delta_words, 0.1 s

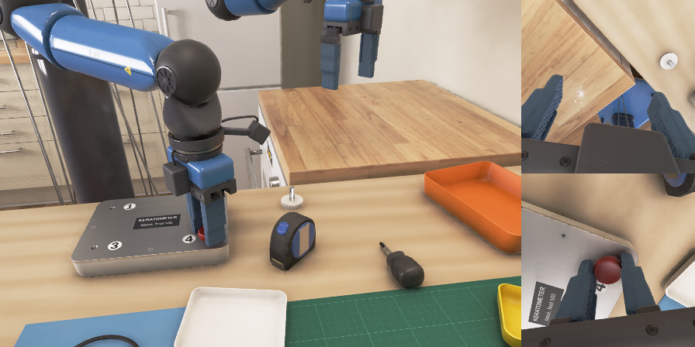R -88 324 447, 0 100 0, 61 0 -79, 29. L 148 166 668, 0 100 0, -74 0 -67, 94. Base. Camera 371, -2 47 88, 100 4 0

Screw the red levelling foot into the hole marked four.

R right 0 cw 27 close 6 L right 0 B500500500
